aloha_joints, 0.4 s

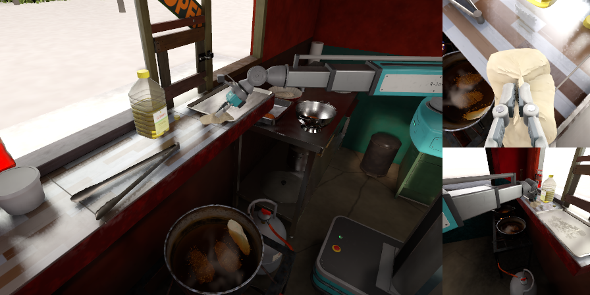R joints -31 122 122 18 -46 155, 761 486 1198, 48 56 -68, 76 -65 0, 3. Torso joints 831. Camera 271 1164 1628, 47 -67 -57, -82 -57 0
[-0.549, 0.122, 0.122, 0.318, -0.796, 2.699, 0.04, 0.831]

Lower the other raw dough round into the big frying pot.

[-0.693, 0.133, 0.133, 0.331, -0.805, 2.686, 0.07, 0.830]
